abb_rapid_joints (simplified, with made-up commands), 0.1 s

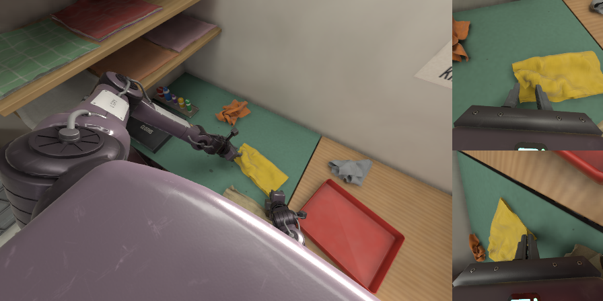R joints 0 16 -52 79 8 -29 -70, 424 8 26, 56 32 -77, -66 -39 -64, 2. L joints 56 52 -115 83 3 -13 -96, 506 249 65, 54 -26 -80, -43 -90 0, 32. Torso joints 940. Base. Head 35 59. Camera 110 41 834, 42 29 -86, 57 -82 0
T_ROB_R: MoveAbsJ [0.2,16.1,-52.2,78.7,7.8,-29.0,-69.8], v10, fine, tool0;
T_ROB_R: g_MoveTo 1.6;
T_ROB_L: MoveAbsJ [55.9,51.7,-115.5,82.5,3.0,-13.2,-96.2], v10, fine, tool0;
T_ROB_L: g_MoveTo 32.0;
Set_torso [939.7];
Set_base [0.0,0.0,0.0];
Set_head [34.8,59.4];

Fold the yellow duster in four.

T_ROB_R: MoveAbsJ [0.2,16.1,-52.2,78.6,7.9,-28.9,-69.8], v20, fine, tool0;
T_ROB_R: g_MoveTo 3.2;
T_ROB_L: MoveAbsJ [59.3,53.9,-114.4,87.2,-5.1,-16.1,-93.2], v200, fine, tool0;
